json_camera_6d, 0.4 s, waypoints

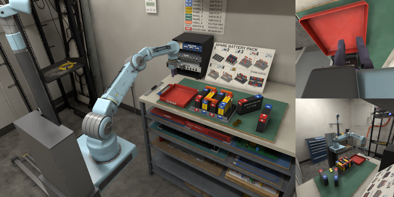R 179 -164 1480, 10 84 54, 60 -48 64, 22. Base. Camera 836, -9 -84 -54
{"arm": {"position": [0.179, -0.164, 1.480], "rotation": [-0.793, -0.259, 0.552, 0.602, -0.480, 0.639], "gripper": 0.022}, "base": [0.000, 0.000, 0.000]}

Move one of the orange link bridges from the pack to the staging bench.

{"arm": {"position": [0.179, -0.164, 1.479], "rotation": [-0.792, -0.260, 0.552, 0.602, -0.479, 0.638], "gripper": 0.022}, "base": [-0.001, -0.097, -0.001]}
